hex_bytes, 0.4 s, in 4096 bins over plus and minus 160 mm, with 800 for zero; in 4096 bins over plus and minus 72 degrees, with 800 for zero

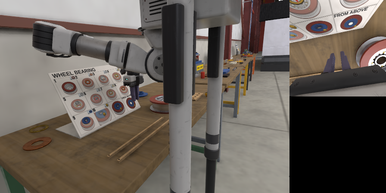R -64 225 837, -1 100 1, 54 0 84, 19. Base. Camera 324, -2 25 97, 100 7 0

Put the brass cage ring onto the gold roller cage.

9C638F8057FF800737D48800800800
